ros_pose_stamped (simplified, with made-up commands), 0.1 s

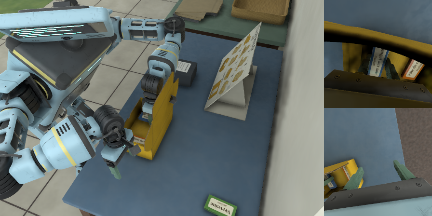R 491 -261 947, 14 0 -99, 0 -100 0, 86. L 432 58 814, 0 0 -100, 7 -100 0, 39. Base. Camera 822 -661 1755, -30 62 -73, 90 43 -1
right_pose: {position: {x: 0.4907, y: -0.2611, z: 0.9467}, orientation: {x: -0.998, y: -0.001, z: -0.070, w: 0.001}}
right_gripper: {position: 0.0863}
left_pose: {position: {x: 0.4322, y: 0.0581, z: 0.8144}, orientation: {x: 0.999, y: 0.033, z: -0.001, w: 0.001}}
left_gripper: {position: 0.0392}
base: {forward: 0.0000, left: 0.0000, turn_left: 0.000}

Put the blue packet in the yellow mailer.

right_pose: {position: {x: 0.5425, y: -0.2629, z: 0.9487}, orientation: {x: -0.997, y: -0.002, z: -0.072, w: 0.000}}
left_pose: {position: {x: 0.4327, y: 0.0595, z: 0.8004}, orientation: {x: 0.999, y: 0.033, z: 0.000, w: 0.002}}
left_gripper: {position: 0.0276}
